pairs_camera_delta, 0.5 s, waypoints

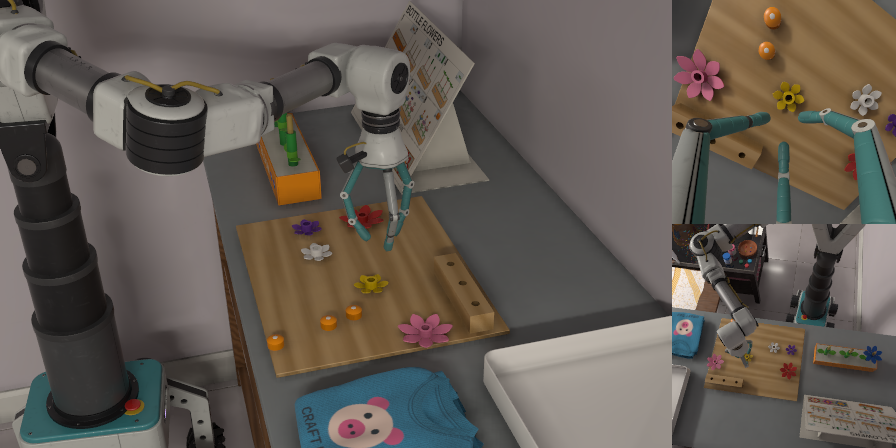R 79 20 1521, 4 85 52, -24 -50 83, 42, tips 0 -27 200, 24 14 200, -24 13 199. Base. Camera 1709, -5 -86 -52

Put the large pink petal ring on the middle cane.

position x=+62 y=+130 z=-96 rotation rx=-0.4 ry=-1.8 rz=-1.6 grip=-1 thumb thumb_x=+0 thumb_y=+0 thumb_z=+0 index index_x=+0 index_y=+0 index_z=+0 middle middle_x=+0 middle_y=+0 middle_z=+0 | base forward=+0 left=+0 turn_left=+0.0
